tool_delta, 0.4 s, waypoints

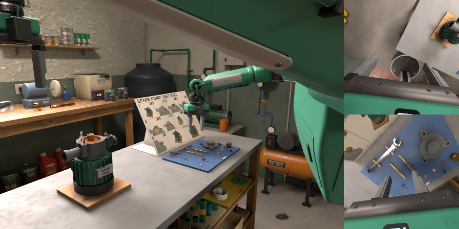R 113 318 1139, -1 100 0, 93 1 37, 51. L -292 40 453, 0 100 0, 34 0 94, 110. Base. Camera 1265, 0 21 98, 100 1 0

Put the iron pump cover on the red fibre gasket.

R542611557500500517500 L500500500500500500500 B500500500
